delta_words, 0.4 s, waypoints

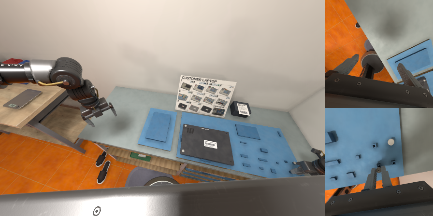R 771 719 106, 0 100 0, 98 0 -21, 15. L -317 494 324, 0 100 0, 82 0 58, 110. Base. Camera 1593, 0 78 63, 100 0 0

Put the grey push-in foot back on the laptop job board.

R right 2 down 15 away 2 close 3 L away 1 B500500500
